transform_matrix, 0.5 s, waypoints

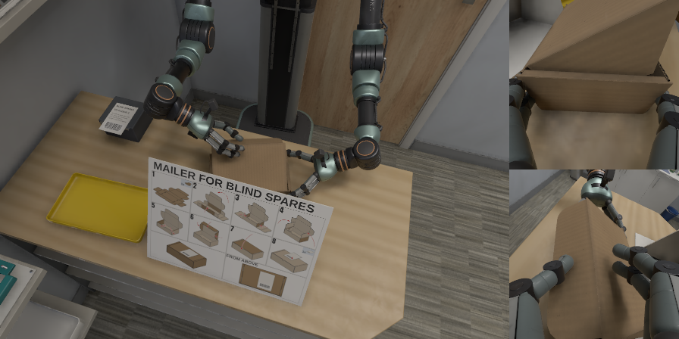R 594 -26 134, 2 87 -50, 92 18 35, 46, tips 0 -33 145, 12 29 147, -12 29 147. L 605 124 39, 25 -88 -41, -96 -27 0, 126, tips 0 78 143, 12 -78 144, -12 -77 144. Base. Camera 1144 133 905, -52 -10 -84, -22 98 1
right matrix: -0.390 0.921 0.018 0.594 0.462 0.179 0.868 -0.026 0.796 0.347 -0.495 0.134; gripper: 0.046; thumb: 0.000 -0.033 0.145; index: 0.012 0.029 0.147; middle: -0.012 0.029 0.147
left matrix: 0.112 -0.963 0.246 0.605 -0.393 -0.270 -0.879 0.124 0.913 0.002 -0.409 0.039; gripper: 0.126; thumb: 0.000 0.078 0.143; index: 0.012 -0.078 0.144; middle: -0.012 -0.077 0.144
base: 0.000 0.000 0.000

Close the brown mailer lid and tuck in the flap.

right matrix: -0.579 0.792 0.195 0.598 0.479 0.136 0.867 -0.024 0.660 0.596 -0.458 0.126; gripper: 0.018; thumb: 0.000 -0.017 0.142; index: 0.012 0.017 0.144; middle: -0.012 0.017 0.144
left matrix: 0.112 -0.963 0.245 0.605 -0.393 -0.269 -0.879 0.123 0.913 0.002 -0.409 0.039; gripper: 0.123; thumb: 0.000 0.064 0.148; index: 0.012 -0.066 0.148; middle: -0.012 -0.065 0.148
